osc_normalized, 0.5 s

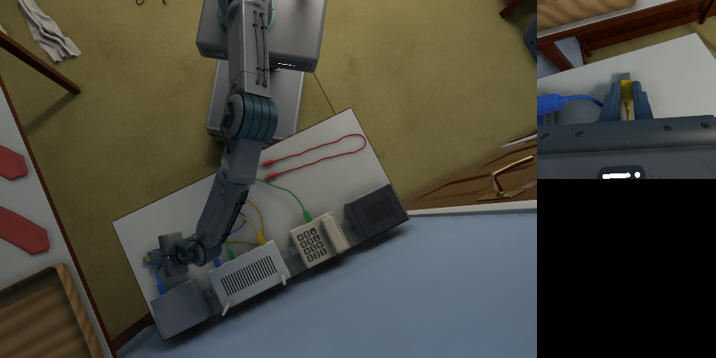R 778 -158 872, 27 -73 -63, -94 -35 1, 15. Camera 629 155 1938, -12 -2 -99, -15 99 0

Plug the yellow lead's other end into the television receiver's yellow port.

[-0.066, -0.176, 0.448, -0.002, 0.002, 0.241, 1.00]
